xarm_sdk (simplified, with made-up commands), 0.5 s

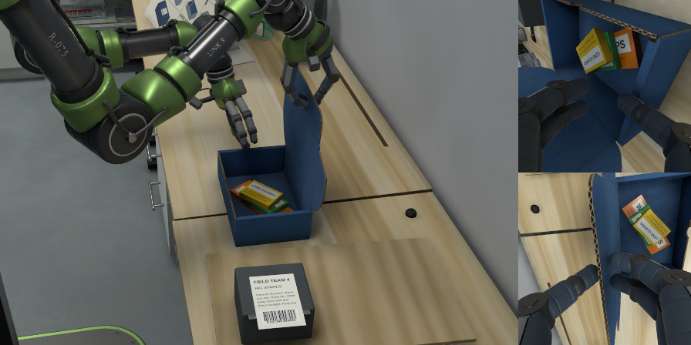R 576 38 269, 13 0 -99, -99 2 -13, 7, tips 0 -12 145, 12 13 146, -12 12 146. L 482 161 100, 24 -74 -62, 1 65 -76, 26, tips 0 21 144, 12 -23 147, -12 -23 146. Base. Camera 224 -1031 922, 19 78 -60, 98 -21 3
right.set_servo_cartesian([576.3, 37.9, 269.0, -172.7, 0.1, -91.2])
right.set_gripper_position(50)
right.move_thumb(0.0, -12.4, 144.7)
right.move_index(11.5, 12.5, 145.9)
right.move_middle(-11.5, 11.9, 145.9)
left.set_servo_cartesian([482.2, 160.8, 100.2, -129.3, 9.5, -169.6])
left.set_gripper_position(177)
left.move_thumb(0.0, 20.5, 144.5)
left.move_index(11.5, -22.9, 146.8)
left.move_middle(-11.5, -22.9, 146.2)
base.move(0.0, 0.0, 0.0)

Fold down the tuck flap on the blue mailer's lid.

right.set_servo_cartesian([541.5, 37.9, 264.5, -149.1, 0.2, -91.5])
right.set_gripper_position(0)
right.move_thumb(0.0, -8.7, 145.3)
right.move_index(11.5, 4.6, 146.6)
right.move_middle(-11.5, 7.2, 146.6)
left.set_servo_cartesian([482.2, 160.0, 97.8, -129.2, 9.5, -169.7])
left.set_gripper_position(261)
left.move_thumb(0.0, 33.4, 147.0)
left.move_index(11.5, -22.8, 146.9)
left.move_middle(-11.5, -23.5, 146.0)
